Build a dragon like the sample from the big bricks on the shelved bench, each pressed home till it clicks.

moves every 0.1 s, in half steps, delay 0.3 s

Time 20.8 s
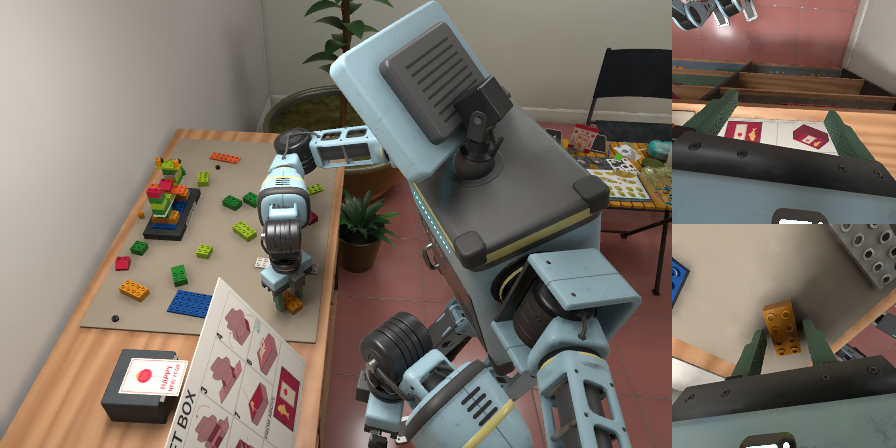C543 R472740438500600500572500569047e475687515 L517696342499600500476500403110e571657289

hold
hold
R498496500
R492482499
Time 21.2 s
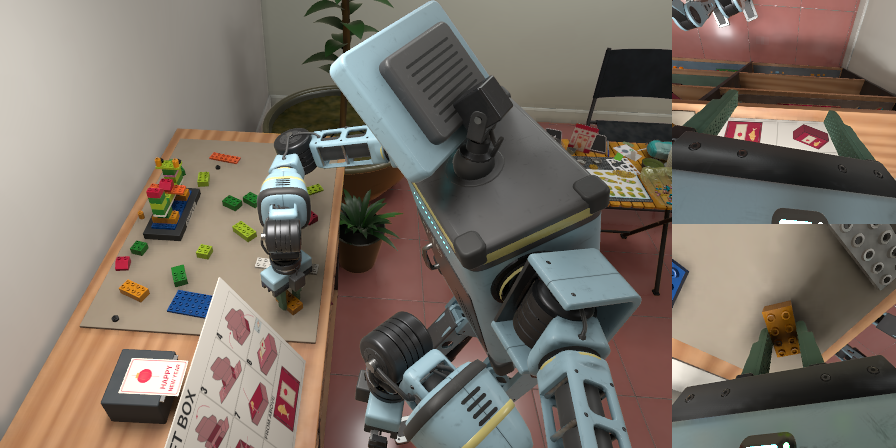C543 R472740438500600500572500569030e475687515 L517696342499600500476500403110e571657289

R482468498500502500500
R470468496500512500500
R460480495500526500500
R456490494500532500500
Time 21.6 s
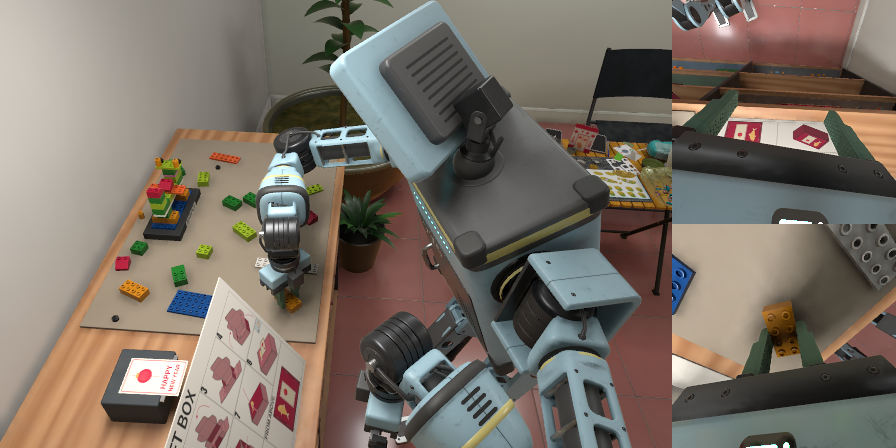C543 R471737438500600500572500569030e475686515 L517696342500600500476500403110e571657289

R456492494500534500500
R456494494500534500500
R456496494500534502500
R456498494500534502500
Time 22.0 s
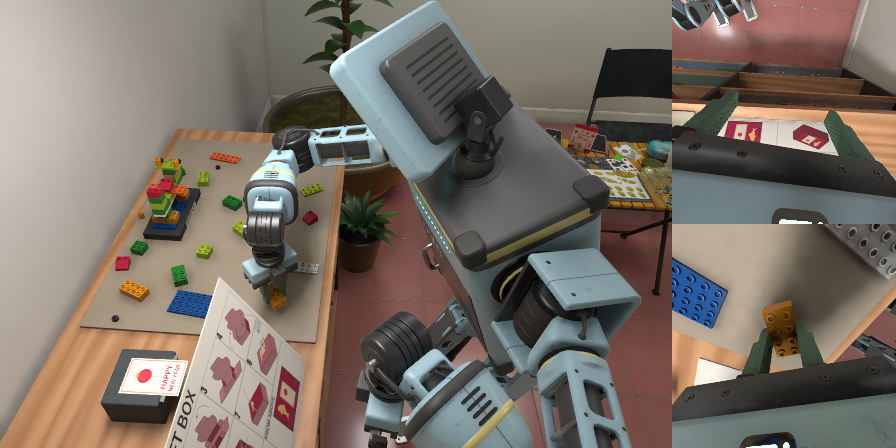C543 R462733436501600499584500555030e473684513 L517696342500600500476500403110e571657289

R454496494500534500500
R454496494500534500500
R456498494502534500500
R456498494502534500500
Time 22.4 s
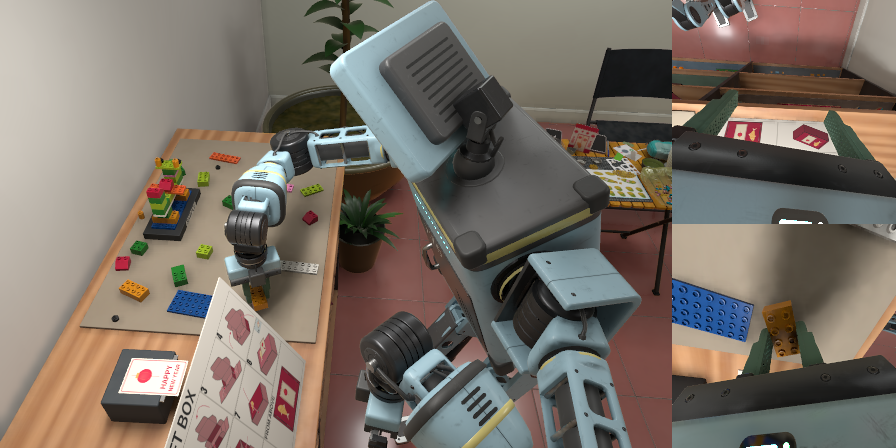C543 R453732435500600499595500531030e473683510 L517696342499600500476500403110e571657289

R456496494500532502500
R454498494500532502500e494490481
R456502494500532500500
R467512493500528500500
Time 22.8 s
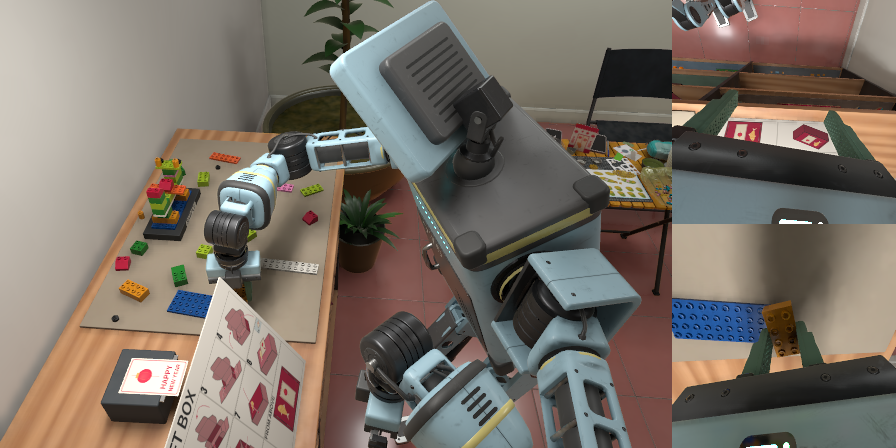C543 R443732434501600500600499506030e472683505 L517696342499600500476500403110e571657289

R476518497500524500500
R488514498
hold
R500500500500500502500
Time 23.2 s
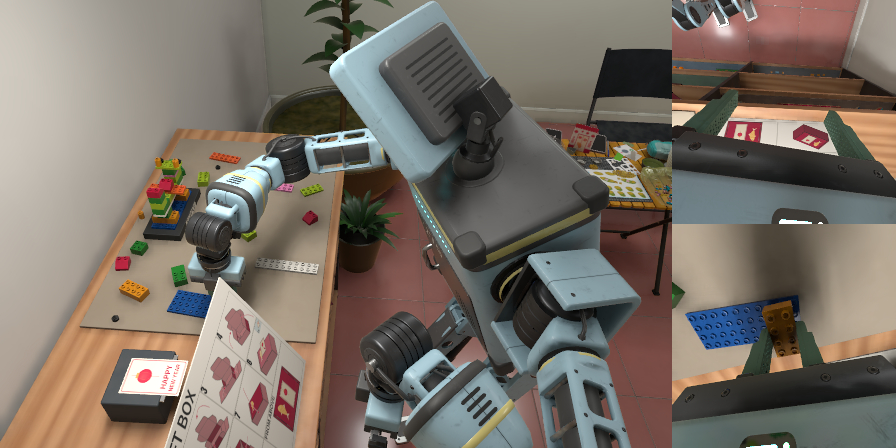C543 R435733433500600500599500484030e471682501 L517696342499600500476500403110e571658289

hold
hold
R498506502498502500500
R498510502498504500500
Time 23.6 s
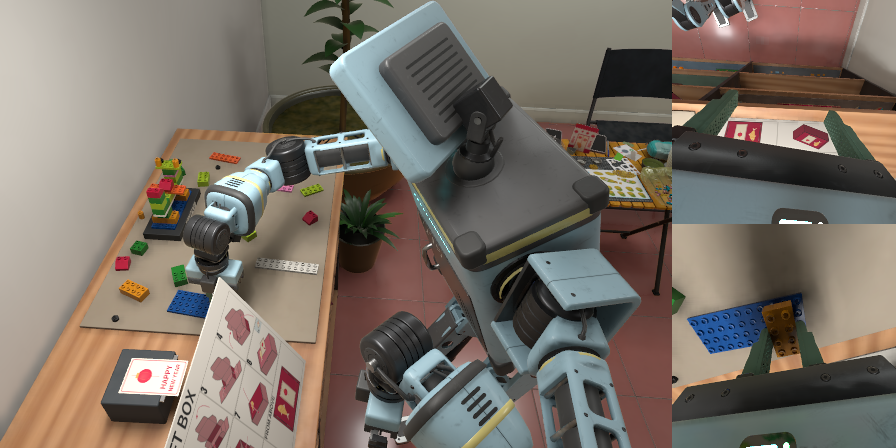C543 R434734433500600500598500480030e471683500 L517696342499600500476500403110e571658289

R500512502
R500512500
R500512500
R500510500
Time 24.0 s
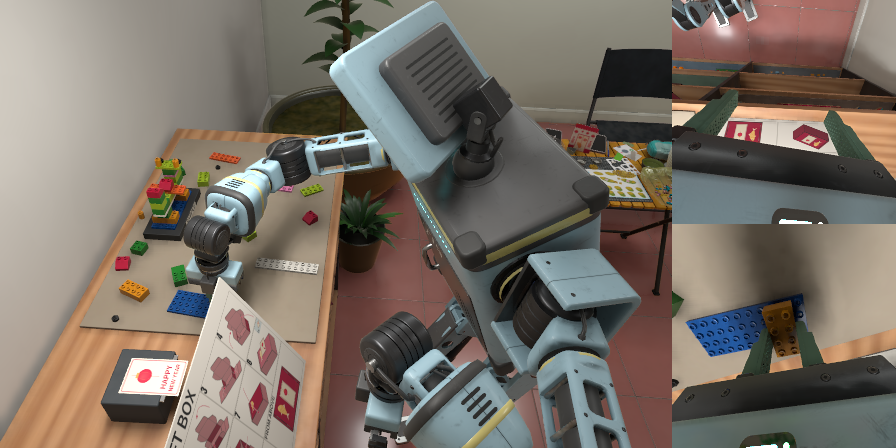C543 R434736433500600499598500479030e471683501 L517696342499600500476500403110e571658289

R500510500
R500516500
R500528500
R500538500
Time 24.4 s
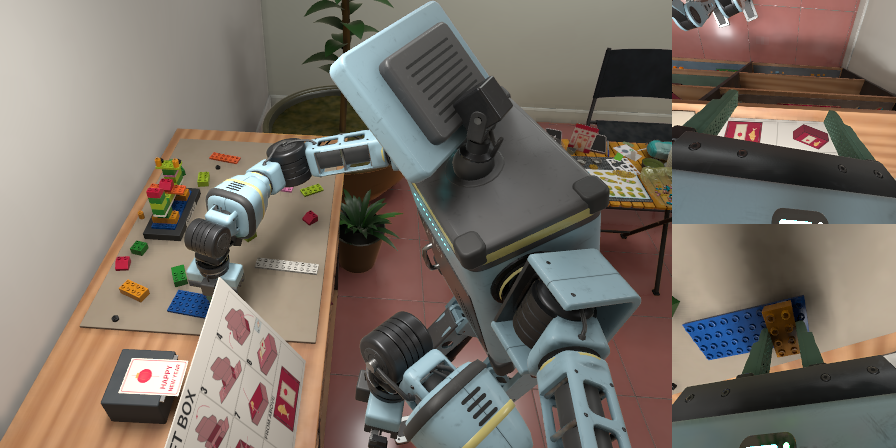C543 R434737433500600499598500478030e471684500 L517696342499600500476500403110e571658289

R500540500
R500532500
R500518500
R502506500
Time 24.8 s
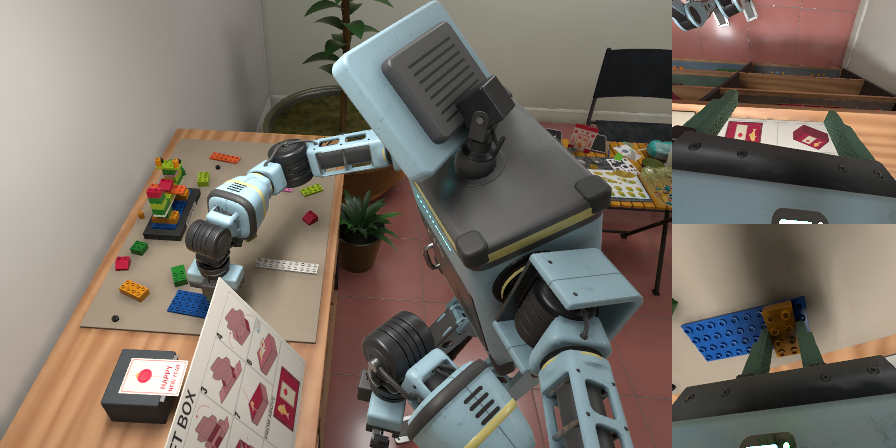C543 R434738433499600499598501478030e472685500 L518696342499600500476500403110e571658289

R502502500
hold
R500502500
hold
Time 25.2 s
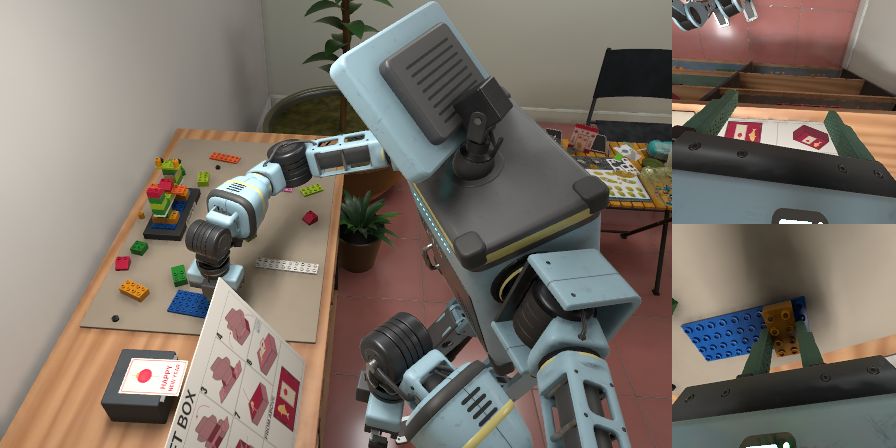C543 R434738433499600499598501478030e472685501 L517696342500600500476500403110e571658289

R500502500500500498510
R500502500500500498509
hold
hold
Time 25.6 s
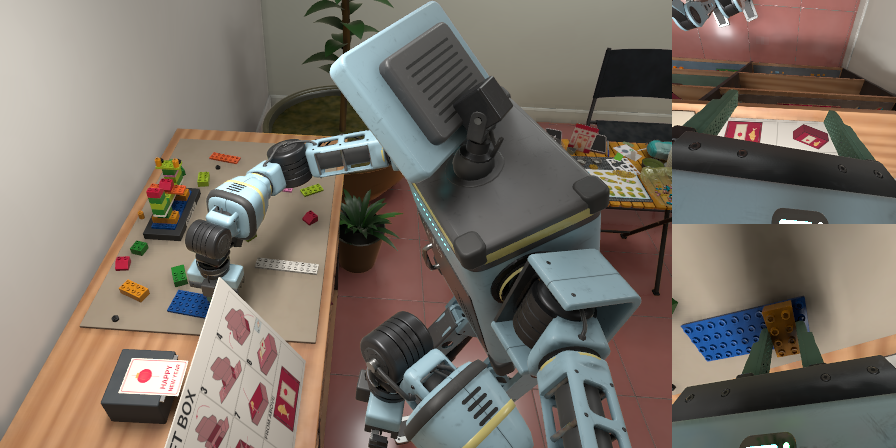C543 R434738433499600499598501478030e472685501 L517696342499600500476500403110e571658289

R500496500
R500480500
R500460500
R500436500e494466503
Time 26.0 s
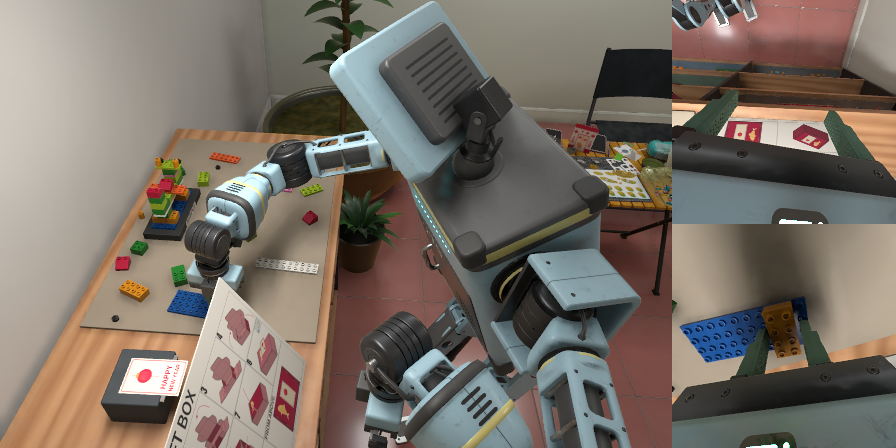C543 R434738433500600499598500478039e472685500 L517696342499600500476500403110e571658289

R500420500e492456503
R500408500
R500414500
R500422500
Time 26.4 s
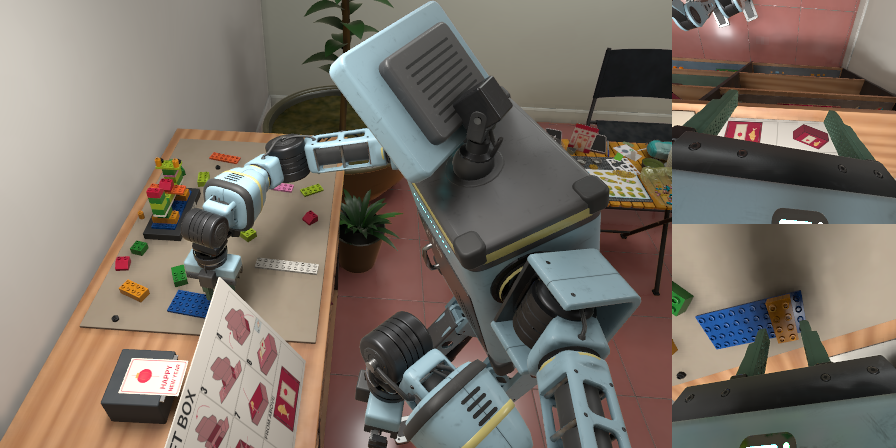C543 R434728433500600499598500478039e471681501 L517696342499600500476500403110e571658289

R500440500
R500466500
hold
hold
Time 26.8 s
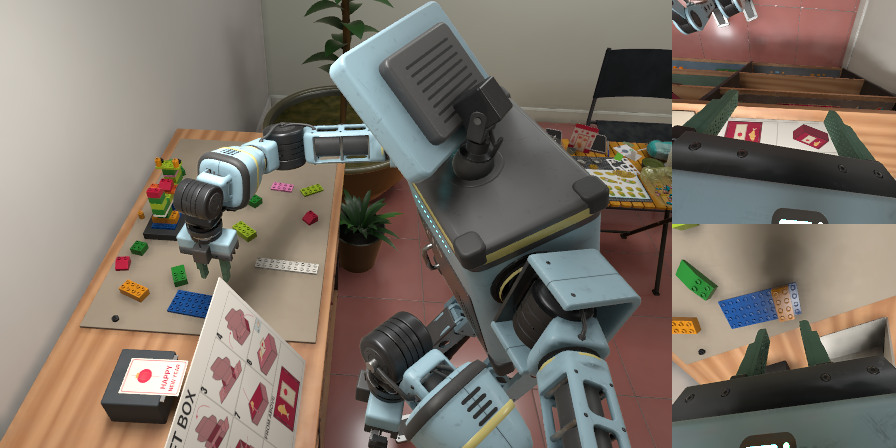C543 R434709433500600499598500478039e469671500 L517696342499600500476500403110e571658289

hold
B500499502
B498495507
B496490514
B495484521
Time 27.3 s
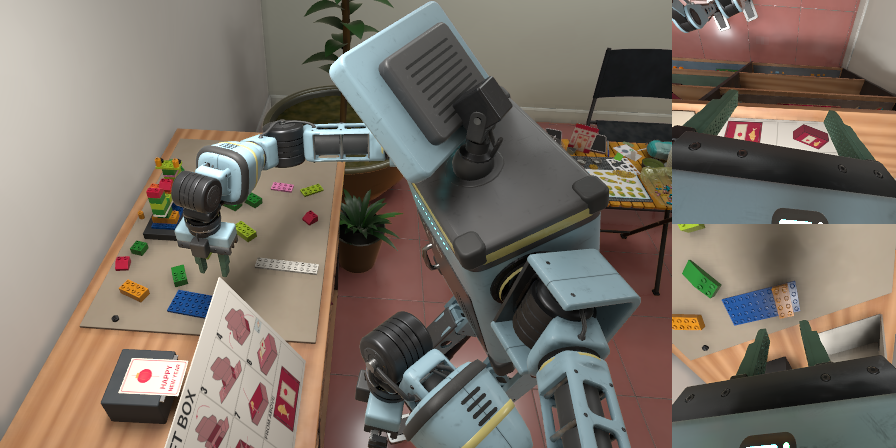C543 R434707433500600499598500478039e469670499 L517696342499600500476500403110e571658289

B494479528
B492475534
B491471539
B491469543
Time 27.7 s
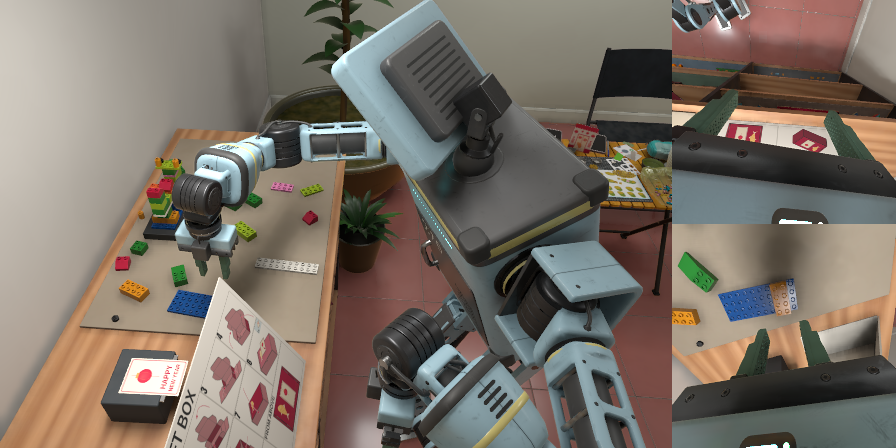C543 R434707431500600499599500483039e467670499 L522696344499600501481500402110e577658293

B490466548
B489464550
B489463551
B489463551
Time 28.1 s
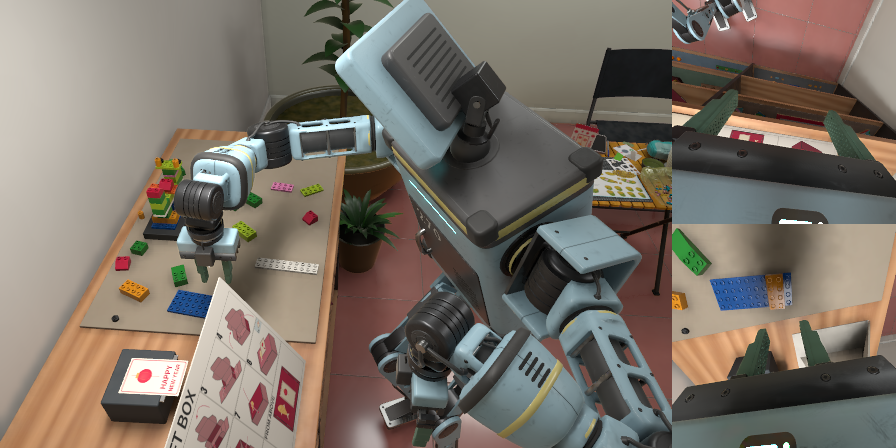C543 R436707427500600499600500495039e460670498 L534696351499600500493500400110e594658306

B489463550
B490465547
B491468544
B491471541
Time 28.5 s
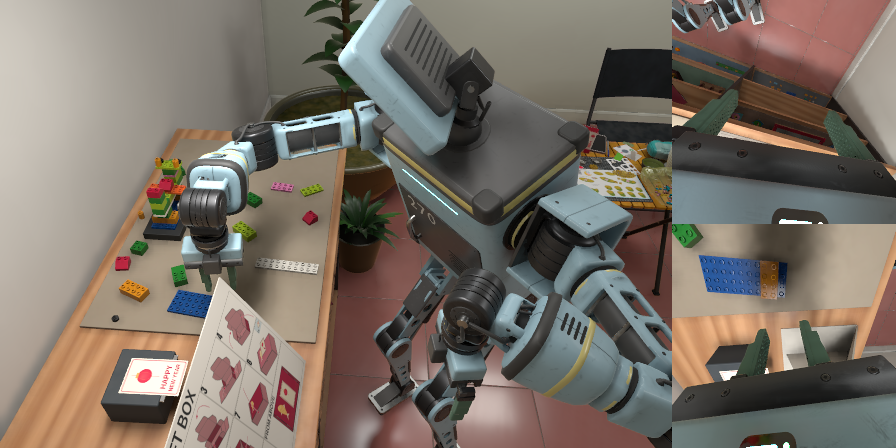C543 R439707421500600499599500511039e452670496 L547696361499600500508500400110e613658326

B492474535
B493479529
B495483523
B497489516
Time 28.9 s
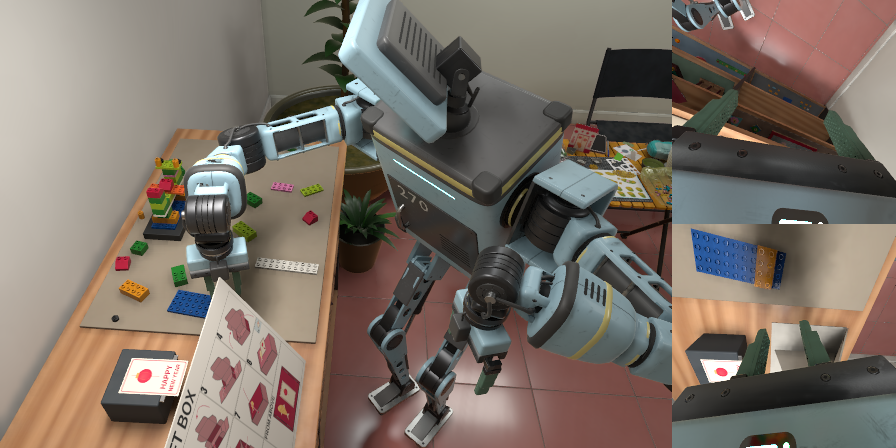C543 R442707417501600499597500525039e444670492 L558696373499600500522500402110e630658350

B498494508
hold
hold
hold
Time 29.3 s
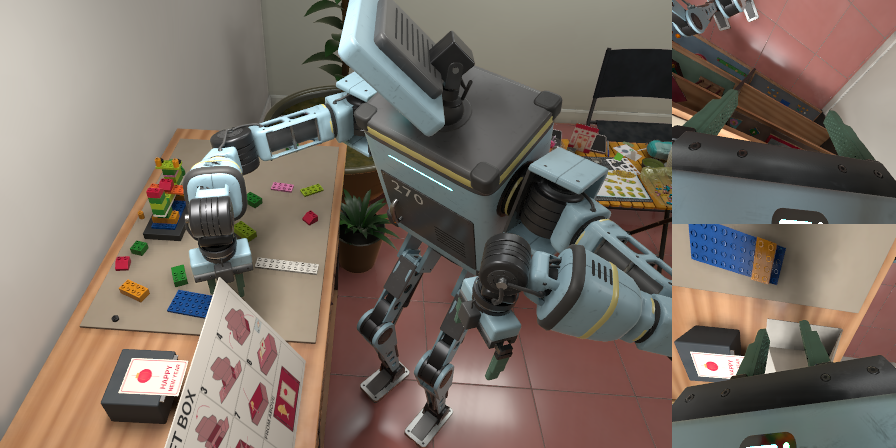C543 R444707416501600499596500530039e442670491 L561696378499600500527500404110e634658358

hold
hold
hold
hold
R481506509498512500540
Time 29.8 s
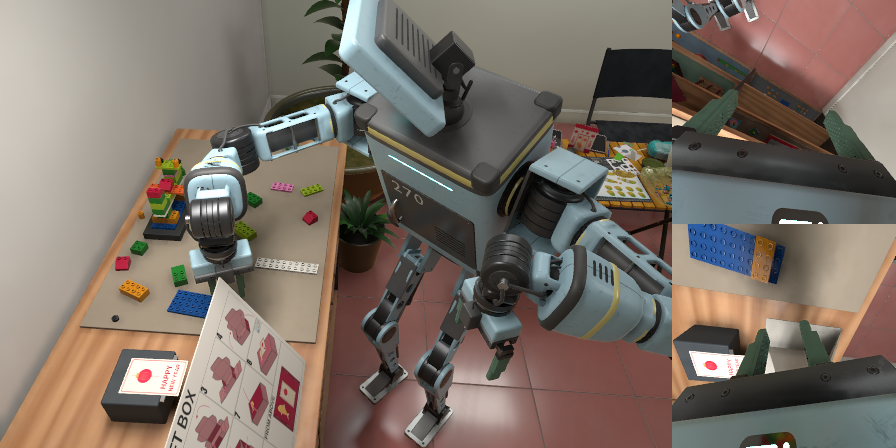C543 R444707416501600499596500530039e441670491 L561696377499600500527500404110e635658358

R457514518496522499500
R433524529494526499500
R419528535494526499500
R410530540496526499500
R410530540496526499500
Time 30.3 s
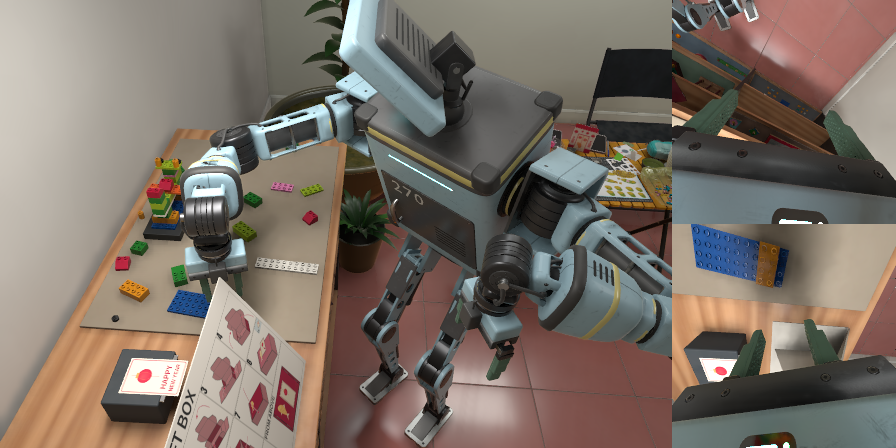C543 R439709418501600498598500522058e440671494 L561696377499600500527500404110e635658358

R408532542494526499500
R406530542494526501500e491504535
R408530542496526501500
R408530540496526501500
